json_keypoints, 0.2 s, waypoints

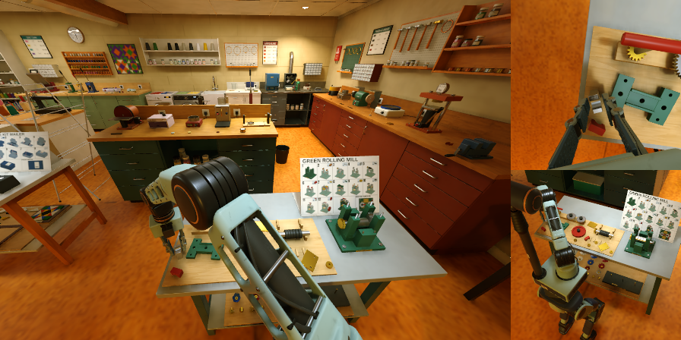R 384 487 54, 0 1 -100, 54 -84 -1, 31. Base. Camera 9 143 678, 84 8 -54, 9 -100 0
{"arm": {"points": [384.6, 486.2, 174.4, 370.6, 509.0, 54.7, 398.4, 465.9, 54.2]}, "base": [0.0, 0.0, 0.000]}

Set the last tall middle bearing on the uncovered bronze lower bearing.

{"arm": {"points": [384.6, 486.3, 174.5, 376.1, 500.6, 54.6, 392.8, 474.6, 54.3]}, "base": [-0.2, 0.0, 0.000]}
